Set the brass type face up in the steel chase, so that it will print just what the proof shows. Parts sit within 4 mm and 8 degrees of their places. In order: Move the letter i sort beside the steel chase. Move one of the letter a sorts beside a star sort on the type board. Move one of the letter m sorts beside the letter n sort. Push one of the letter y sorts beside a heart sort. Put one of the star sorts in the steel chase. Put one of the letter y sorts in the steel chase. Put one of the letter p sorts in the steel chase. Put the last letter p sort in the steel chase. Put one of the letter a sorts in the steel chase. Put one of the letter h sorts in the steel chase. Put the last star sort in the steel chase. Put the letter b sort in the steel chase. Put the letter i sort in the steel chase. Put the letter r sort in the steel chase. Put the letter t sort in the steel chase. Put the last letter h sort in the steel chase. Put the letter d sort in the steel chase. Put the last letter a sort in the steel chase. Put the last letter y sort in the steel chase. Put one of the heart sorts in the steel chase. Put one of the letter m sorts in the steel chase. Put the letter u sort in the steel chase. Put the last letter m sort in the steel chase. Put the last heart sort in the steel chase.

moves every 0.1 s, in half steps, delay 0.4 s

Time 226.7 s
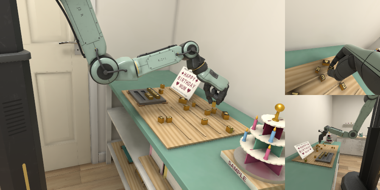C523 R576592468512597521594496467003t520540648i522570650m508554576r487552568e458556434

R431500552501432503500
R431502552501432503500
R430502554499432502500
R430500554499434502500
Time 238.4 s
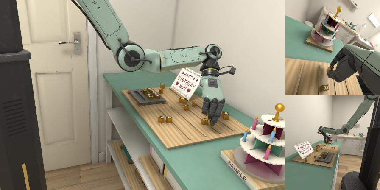C523 R568601434501600496487497401007t519537648i521573650m508554576r487551568e484543441

R500500500
hold
hold
hold
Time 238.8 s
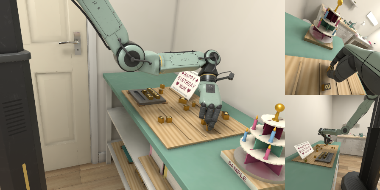C523 R567604434501600496486496401008t520536648i521573650m508554576r487551567e485543442

R501502498
R500506496496500500500
R500506496
R500506500
hold
R500502500t500507499i501493498
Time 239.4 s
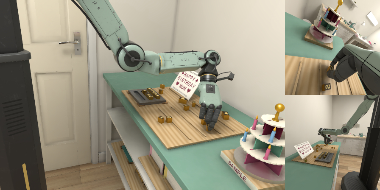C523 R567604434500600496486496401008t520536648i521573650m508554576r487551567e485543442

Rt500502499i500497499
Rt500499500i500501500
hold
Rt500499500i500501500
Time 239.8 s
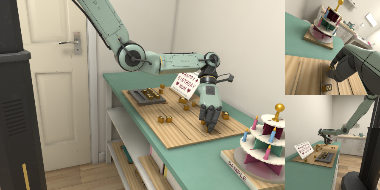C523 R567606433500600494486494401008t520536648i521573650m508554576r487551567e485543442

Rt500499500i500501500
Rt500497500i499503500
Rt500496500i499504500
Ri499504500m500500502r500499502
Rt500499500i499504499m500499506r500499506
Rm500499505r500498509
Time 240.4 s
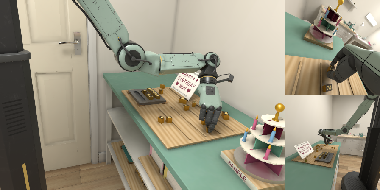C523 R567606433500600494486494401011t519534648i521575650m508554576r487551567e485543442

Rt500501501i500501500m500499508r500498508
Rt500501500m500500505r500499506
Rt500501500m500501505
Rm500500503r500500502
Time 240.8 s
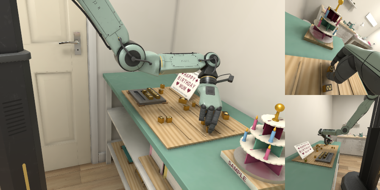C523 R567606433500600494486494401016t519531648i520580650m508553581r487550573e485543442

Rm499500503
hold
R500496500t500498500i500501500m500500502r500500501
R499486502
R499474502500496500500
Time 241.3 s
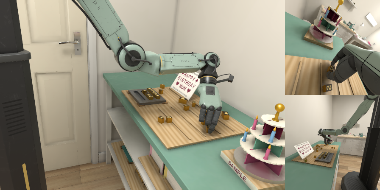C523 R567606433500600494486494401015t519532648i520580650m508552587r487549579e485543442

R499462502500482500500
R499452502501468503500
R499456502501452503500
R500468500499440502500
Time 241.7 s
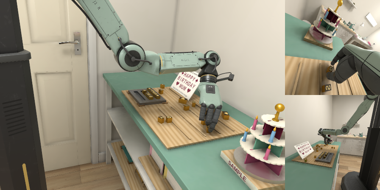C523 R567603433501600494487494401017t519530649i520581650m508552589r487549580e485543442

R500478500498434504500
R500484500498434504500
R500488500499434502500
R500490500499434502500
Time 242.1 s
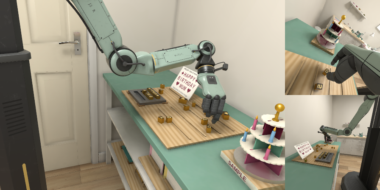C523 R567594434501600495522495403017t519530649i520582650m508552589r487549580e475549439

R500490500497434501500
R500492500497434501500
R500492500499434502500
R500490500499434502500
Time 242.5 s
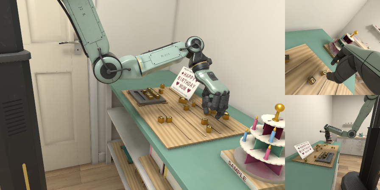C523 R568590434500600494567495426017t519530649i520582650m508552589r487549580e463554434

R500490500498436499500
R500490500498436499500
R500492500497436501500
R500492500497438501500
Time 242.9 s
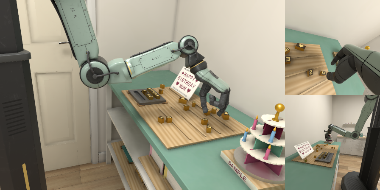C523 R568588434502600493595496469018t519530649i520582650m508552589r487549580e455557429

R500492500498438499500
R500490500498436499500
R500490500498436499500
R500490500497436501500
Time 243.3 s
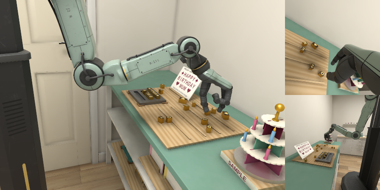C523 R568586434506600492598496517018t519530649i520582650m508552589r487549580e454557426

R500492500497434501500
R500490500498434499500
R499490497498434499500
R499490497498434499500
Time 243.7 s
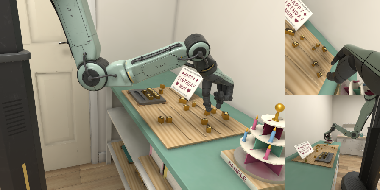C523 R568584434510599494579496562018t519530649i520582650m508552589r487549580e460555422

R500492500500442500500
R500494500500454500500
R500494500499468502500
R500496500499482502500
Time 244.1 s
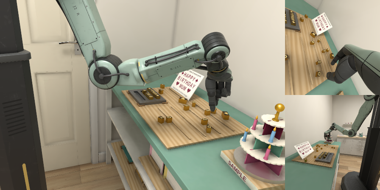C523 R568581434514599498538496592018t519530649i520582650m508552589r487549580e472551418

R500498500500492500500
R498500499500496500500
hold
hold
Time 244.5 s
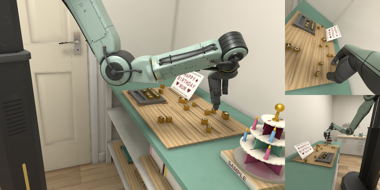C523 R568580434514599502513496599018t519530649i520582650m508552589r487549580e479547416

hold
R500506500e502506501
R500520500e502520501
R500534500e500534500
R500546500e500540500
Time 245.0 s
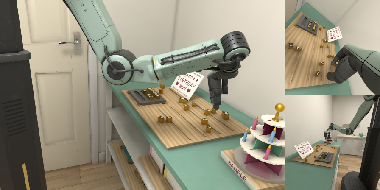C523 R568580434514599502511496599018t519530649i520582650m508552589r487549580e480547416

R500550500e497542501
R500546500e500542500
R500540500e500542500
R500540500e500542500
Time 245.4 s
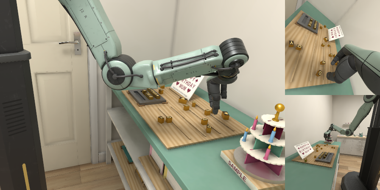C523 R568588434514599502511496599018t519530649i520582650m508552589r487549580e480553416

R500534500e502540501
R499522502e503534499
hold
R500500500
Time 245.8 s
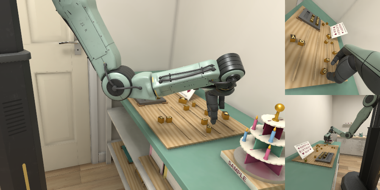C523 R568596434514599502511496599018t519530649i520582650m508552589r487549580e480560416

hold
hold
hold
R497510497t500501500i500499500
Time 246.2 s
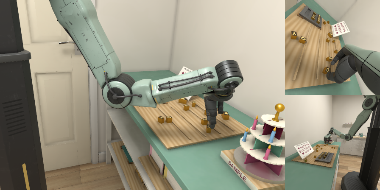C523 R568600434515599502511496599018t519530649i520582650m508552589r487549580e480567416

R494518493499500502500t500502500i500498500
R494522495i500496499
R496522498t501506499i501493498m500500498r500500497
R497518501t500502500i500496500m500500501r500499500
R500510500t500504500i500497500
